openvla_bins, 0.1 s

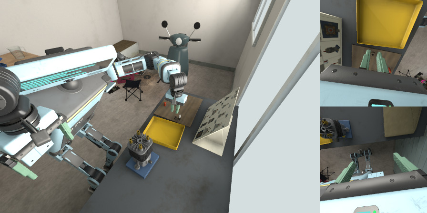R -292 126 392, 0 74 67, -33 64 -70, 110. L 87 23 860, -1 74 67, -88 -32 34, 19. Base. Camera 1484, 0 -74 -67

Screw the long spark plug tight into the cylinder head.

128 128 128 128 128 128 255 134 127 136 128 117 118 45 128 128 128
